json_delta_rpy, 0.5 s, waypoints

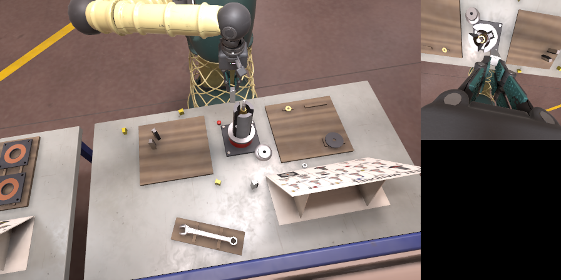R 659 -50 325, 0 1 -100, -14 -99 0, 13. Base. Camera 1199 -154 993, -46 1 -89, 13 99 -6

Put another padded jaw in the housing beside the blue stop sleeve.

{"arm": {"position": {"x": 3.6, "y": 32.7, "z": -12.4}, "rotation": {"roll": -0.3, "pitch": -0.3, "yaw": 8.9}, "grip": 0.07}, "base": {"forward": -0.1, "left": 0.0, "turn_left": 0.0}}
